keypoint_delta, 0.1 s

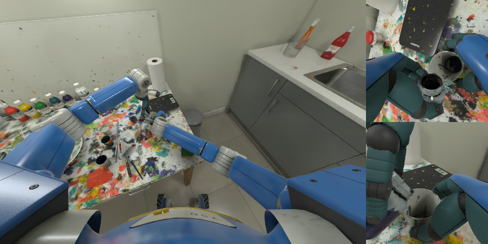R -177 595 483, -57 77 30, 47 0 89, 53, tips 15 13 125, 21 82 126, 4 80 126. L -225 529 467, -19 83 -52, 13 -51 -85, 46, tips 15 -14 125, 21 -75 125, 4 -76 126. Base. Head 0 52. Camera 651, 0 79 61, 100 0 0

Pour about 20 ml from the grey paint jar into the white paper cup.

R501500500501500504497500496t500502500i500498500m500500500 L492497497510515516516498493t501489499i499506500m500504499 B500500500 E500500
